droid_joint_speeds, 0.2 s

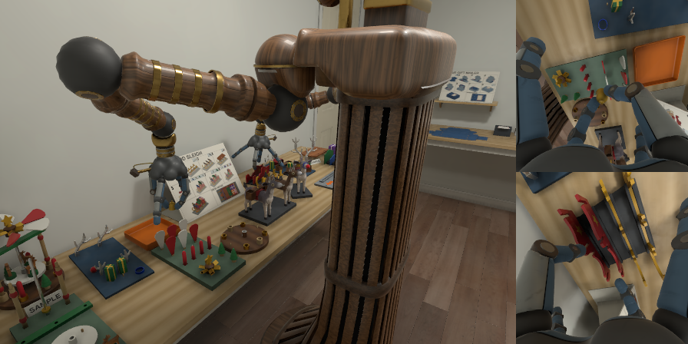R joints 64 84 -107 99 76 -67 -77, 693 -414 116, 13 1 -99, -43 90 -5, 86, tips 0 -53 179, 146 0 157, 0 52 179, -146 0 157. L joints 74 106 -110 135 87 -64 -89, 472 353 227, 0 1 -100, 85 53 1, 17, tips 0 18 179, 126 0 171, 0 -19 180, -127 0 172. Torso joints 382. Base. Camera -368 931 711, 58 -74 -35, -79 -61 -2

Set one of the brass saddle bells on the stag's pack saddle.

[0.00, 0.00, 0.00, 0.00, 0.00, 0.00, 0.00, 0.56, 0.000, 0.000, 0.000, 0.000, 0.000, 0.000, 0.000, 0.000, 0.000, 0.000, 0.000, 0.000, -0.46, -0.05, 0.02, 0.22, -0.15, -0.06, -0.01, 0.99, 0.000, 0.000, 0.000, 0.000, 0.000, 0.000, 0.000, 0.000, 0.000, 0.000, 0.000, 0.000, 0.001, 0.000, 0.000, 0.00]
